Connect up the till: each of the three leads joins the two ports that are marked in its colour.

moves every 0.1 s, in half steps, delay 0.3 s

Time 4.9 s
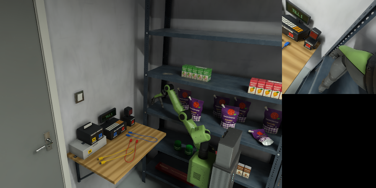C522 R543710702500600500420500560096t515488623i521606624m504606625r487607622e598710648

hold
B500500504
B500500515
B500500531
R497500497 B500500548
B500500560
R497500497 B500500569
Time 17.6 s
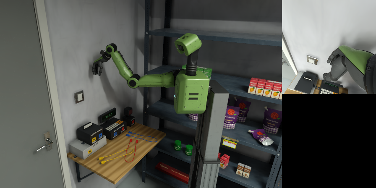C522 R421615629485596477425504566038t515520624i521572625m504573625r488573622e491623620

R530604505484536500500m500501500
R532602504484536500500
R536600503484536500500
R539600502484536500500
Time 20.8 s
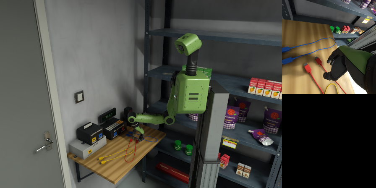C522 R494747618468595500593531522035t515522624i521572625m504572625r488573622e558693609

R498500500
R498504508501502496500
R494514523503504488500
R492524533505506481500
R487528534504506476500
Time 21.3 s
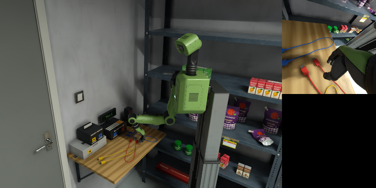C522 R496749617470596502594529518035t515522624i521572625m504572625r488573622e558693608

R491528527502506474500
R493522521501508473500
R496520516500506475500
R498520510498504483500
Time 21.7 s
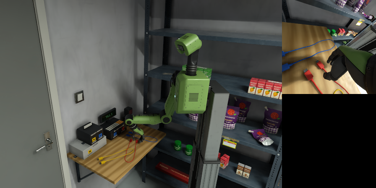C522 R496753622482598505597517515035t515522624i521572625m504572625r488573622e550691610

R500518506499502489500t500505500i500495500m500495500r500495500
R501514502
Rt500505500m500495500r500495500
Rt500505500i500495500m500495500r500495500
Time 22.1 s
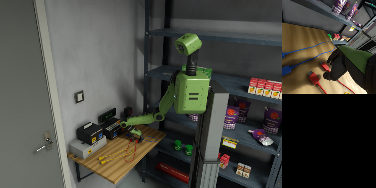C522 R495758626499600505599501511035t515522624i521572625m504572625r488573622e537686611

Ri500495500m500495500r500495500
R500502500t500505500i500495500m500495500r500495500
Rt500505500i500495500m500495500r500495500
Rt500505500i500495500m500495500r500495500
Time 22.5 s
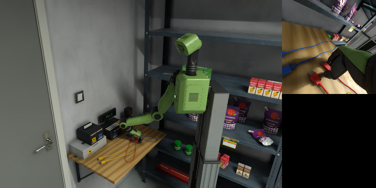C522 R495759626500600505599499510025t515527625i521567625m504566625r488567622e535685611

Rt500501500i500499500m500495500r500495500
Rm500495500r500494500
R502500500t500506499i500496499m500499500r500494500
R502494500t501515496i500491498m500498499
